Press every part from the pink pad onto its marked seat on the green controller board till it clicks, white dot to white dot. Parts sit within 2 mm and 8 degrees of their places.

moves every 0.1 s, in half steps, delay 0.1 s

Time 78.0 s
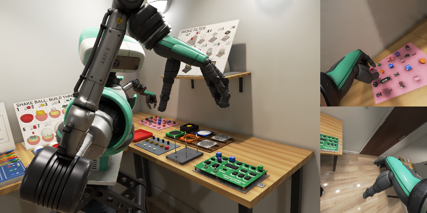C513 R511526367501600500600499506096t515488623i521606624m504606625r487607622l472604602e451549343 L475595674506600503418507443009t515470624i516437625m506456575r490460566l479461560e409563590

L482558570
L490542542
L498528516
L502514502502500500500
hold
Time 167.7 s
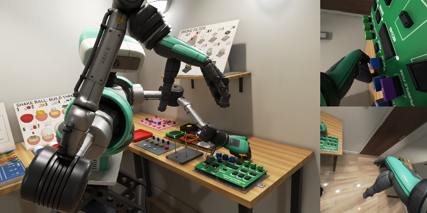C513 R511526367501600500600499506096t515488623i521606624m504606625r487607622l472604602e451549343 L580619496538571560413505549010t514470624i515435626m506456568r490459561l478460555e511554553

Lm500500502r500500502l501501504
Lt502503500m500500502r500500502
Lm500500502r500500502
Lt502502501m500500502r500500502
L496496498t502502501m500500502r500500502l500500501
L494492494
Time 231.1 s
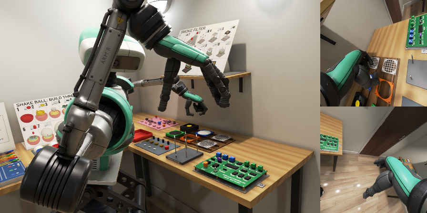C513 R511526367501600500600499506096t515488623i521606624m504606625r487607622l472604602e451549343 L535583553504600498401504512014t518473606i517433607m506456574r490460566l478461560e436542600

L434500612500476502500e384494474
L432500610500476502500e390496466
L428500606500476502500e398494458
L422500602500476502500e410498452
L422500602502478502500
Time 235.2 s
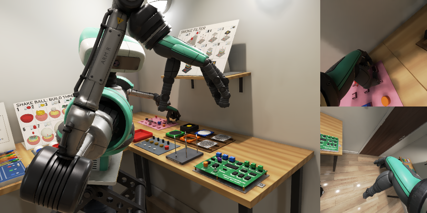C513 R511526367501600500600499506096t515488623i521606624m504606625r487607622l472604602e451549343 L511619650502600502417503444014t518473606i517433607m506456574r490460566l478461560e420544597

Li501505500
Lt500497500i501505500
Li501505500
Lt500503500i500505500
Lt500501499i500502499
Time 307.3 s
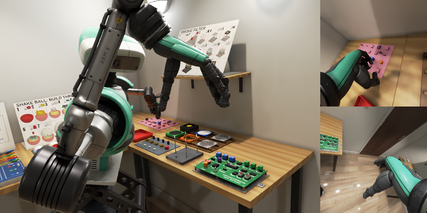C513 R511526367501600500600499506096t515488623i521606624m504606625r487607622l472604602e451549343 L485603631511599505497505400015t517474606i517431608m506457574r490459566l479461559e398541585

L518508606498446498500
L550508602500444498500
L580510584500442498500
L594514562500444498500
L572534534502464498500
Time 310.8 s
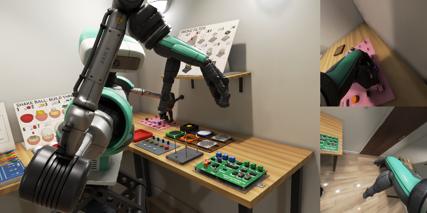C513 R511526367501600500600499506096t515488623i521606624m504606625r487607622l472604602e451549343 L503620661510599512556504418008t518471606i518439608m506457574r490459565l479461559e438546600

Lt500496499i500504498m500500497
Lm500500497r500500497l501500497
Lm500500497r500500497
Lm500500497l500499498
Lm500500497r500500497l500499498
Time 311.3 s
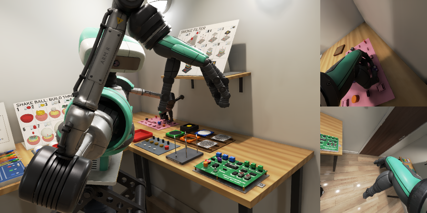C513 R511526367501600500600499506096t515488623i521606624m504606625r487607622l472604602e451549343 L503620661510599512556504418006t518469607i518439608m506457569r490459561l479460555e439546600

L500496500
L500490500m500500497r500499498l500499498
L500478500498500502500
L500466500
L496446500498502502500
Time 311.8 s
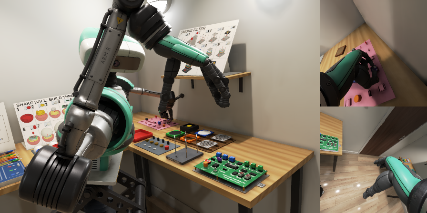C513 R511526367501600500600499506096t515488623i521606624m504606625r487607622l472604602e451549343 L503615661510599511556503418006t518469607i518439608m506457565r490458558l478459552e438546600

L492432498498508504500
L476446488498524506500e450498494
L462472478500542506500
L454490464500550506500
L456496448500552506500
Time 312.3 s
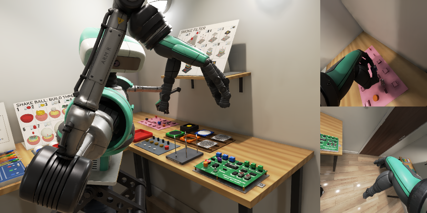C513 R512526367500600500600500506096t515488623i521606624m504606625r487607622l472604602e451549343 L497605657507599508536505407006t518469607i518439608m506457565r490458558l478459552e426545599

L472494428500552506500
L492492410500552506500e430494466
L514490400500552506500
L534488398498550506500
L548490396496550506500
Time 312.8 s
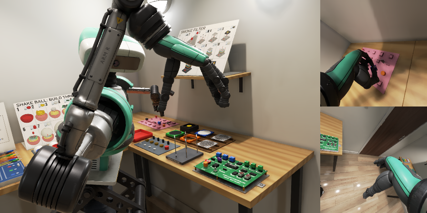C513 R511526367501600500600499506096t515488623i521606624m504606625r487607622l472604602e451549343 L495602632504600506483507402006t518469607i518439608m506457565r490458558l478459552e405542590

L556494394496550504500e504500502
L560492392498548504500e516506510
L564488390498548504500e528506516
L566486390496548504500e540504522
L570484390496550504500e550506526
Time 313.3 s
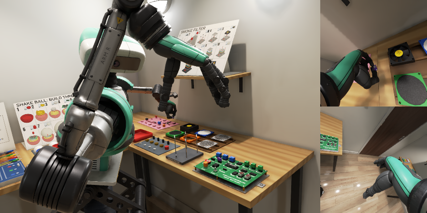C513 R511526367501600500600499506096t515488623i521606624m504606625r487607622l472604602e451549343 L511599602501600503441503420006t518469607i518439608m506457565r490458558l478459552e411542593

L572480392496550502500e564504526
L570482392496550502500e568508526
L568484390494550502500
L564484388494550500500
L556490386496552500500
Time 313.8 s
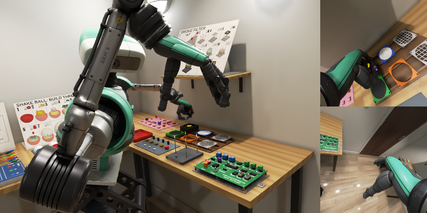C513 R511526367501600500600499506096t515488623i521606624m504606625r487607622l472604602e451549343 L530595571499600499410499456006t518469607i518439608m506457565r490458558l478459552e431544599

L552494384496552500500
L548498384494552500500
L546502384494554500500
L545506382494554500500
L545508382494554498500e594506484
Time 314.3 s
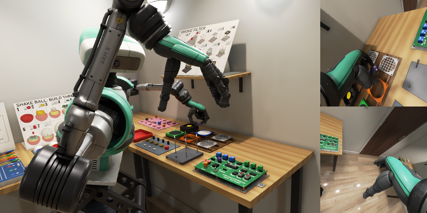C513 R511526367501600500600499506096t515488623i521606624m504606625r487607622l472604602e451549343 L542594542497600497400497500006t518469607i518439608m506457565r490458558l478459552e450546600

L543508380494554498500
L537508380494554498500
L521512376492552498500
L505512376492548498500e578510460
L491514376494546498500e574510456
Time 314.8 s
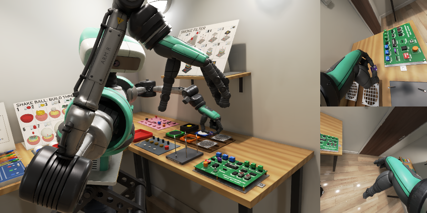C513 R512526367501600500600499506096t515488623i521606624m504606625r487607622l472604602e451549343 L549597505495600493415499553006t518469607i518439608m506457565r490458558l478459552e481549590

L485514376494542498500e572514450
L487518378494538500500e572518442
L492522388494532500500e564518440
L494540426494520502500t499497498i501504499m500499500r500499499
L496554466494508502500
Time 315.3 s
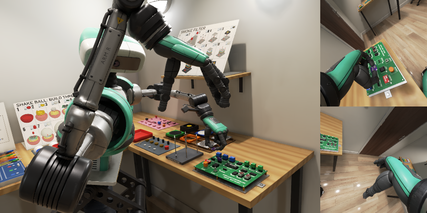C513 R512526367501600500600499506096t515488623i521606624m504606625r487607622l472604602e451549343 L546604475492599491437502577006t518469606i518439608m506456565r490458558l478459552e498553575

L498550492
L500534500496498502500
L500516502
L500506500
hold
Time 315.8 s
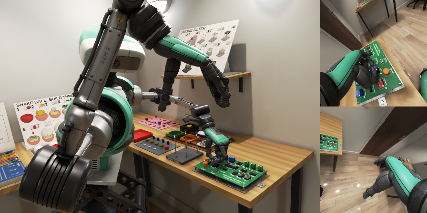C513 R511526367501600500600499506096t515488623i521606624m504606625r487607622l472604602e451549343 L546612474490599488437503577006t517468606i518439609m506456565r490458557l478459552e498558574

hold
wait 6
L498504504500496498500
L498508506500492496500
L498508504
L498506500
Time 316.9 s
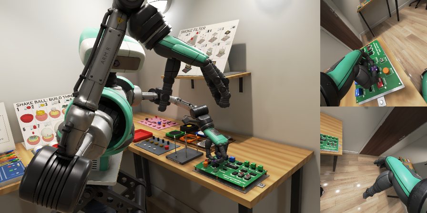C513 R511526367501600500600499506096t515488623i521606624m504606625r487607622l472604602e451549343 L545613474492599488434504575006t517468606i518439609m506456565r490458557l478459552e497558575

L500508500
L500508500
L500506500
L498506500
L498506500
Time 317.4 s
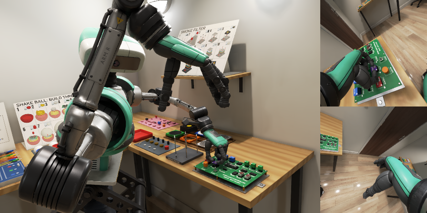C513 R511526367501600500600499506096t515488623i521606624m504606625r487607622l472604602e451549343 L545614474493599488434504575006t517468606i518439609m506456565r490458557l478459552e497559575

hold
hold
hold
L500506502
L498508502t501499499
L498510502
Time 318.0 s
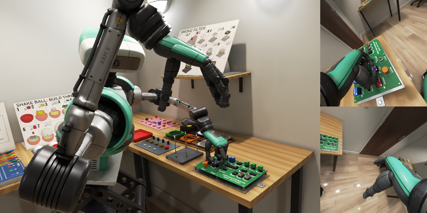C513 R511526367501600500600499506096t515488623i521606624m504606625r487607622l472604602e451549343 L545615474493599488434505575006t517468606i518438608m506456565r490458557l478459552e497559575

L498512502
L498514502
L498516502
L496518502
L496516502
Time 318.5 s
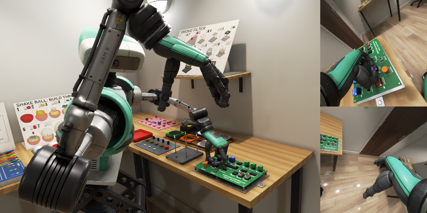C513 R511526367501600500600499506096t515488623i521606624m504606625r487607622l472604602e451549343 L546615474493599487434505575005t518467604i518438608m506456565r490458557l478459552e497560575

L496514504
hold
hold
hold
L496516504
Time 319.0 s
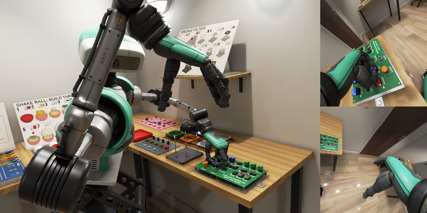C513 R511526367501600500600499506096t515488623i521606624m504606625r487607622l472604602e451549343 L545616474493599488434505575005t518467604i518438608m506456565r490458557l478459552e497560575

hold
L496518504
hold
hold
Lt500499501i500503499
